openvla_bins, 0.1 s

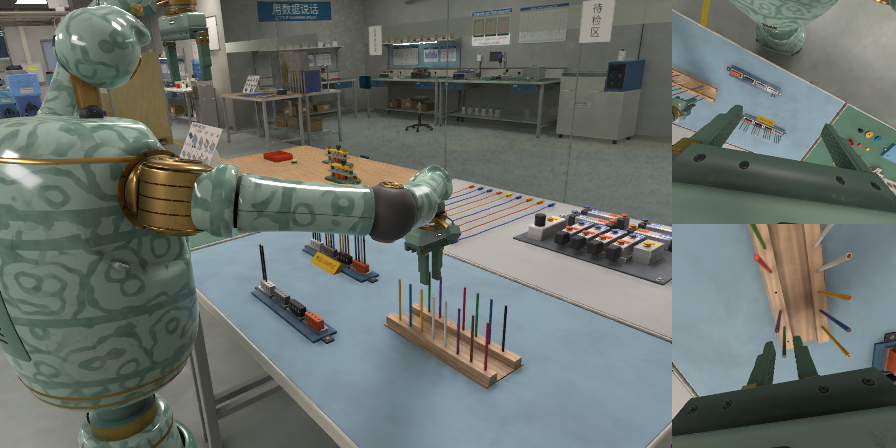R 211 118 1091, 7 94 33, -81 24 -53, 26. L -316 -322 1056, 6 94 34, -75 -18 63, 110. Base. Camera 1405, -6 -94 -34

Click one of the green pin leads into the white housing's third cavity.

128 128 128 128 128 128 0 128 128 128 128 128 128 255 128 128 128
